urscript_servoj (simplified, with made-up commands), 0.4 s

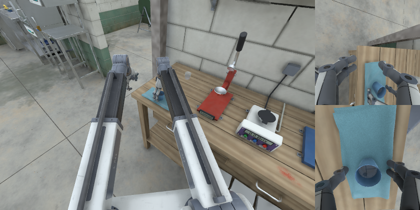R joints -6 98 258 1 -97 -129, 722 -100 35, 1 2 -100, -70 71 1, 89, tips 0 -53 146, 12 52 147, -12 52 146. L joints -6 104 189 2 -76 143, 752 87 128, 47 -8 -88, 63 -66 40, 50, tips 0 34 145, 12 -33 146, -12 -33 147. Torso joints 562. Camera 42 -8 654, 69 -7 -72, -10 -100 0
right: servoj([-0.0976, 1.7020, 0.258, 0.0158, -1.6923, -2.2521])
right: rq_move(76)
right: set_thumb([0.000, -0.053, 0.146])
right: set_index([0.012, 0.052, 0.147])
right: set_middle([-0.012, 0.052, 0.146])
left: servoj([-0.1068, 1.8228, 0.189, 0.0344, -1.3270, 2.5027])
left: rq_move(154)
left: set_thumb([0.000, 0.034, 0.145])
left: set_index([0.012, -0.033, 0.146])
left: set_middle([-0.012, -0.033, 0.147])
set_torso([0.562])

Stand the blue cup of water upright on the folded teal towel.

right: servoj([-0.0980, 1.7220, 0.259, 0.0158, -1.7123, -2.2513])
right: rq_move(73)
right: set_thumb([0.000, -0.054, 0.145])
right: set_index([0.012, 0.053, 0.146])
right: set_middle([-0.012, 0.053, 0.146])
left: rq_move(153)
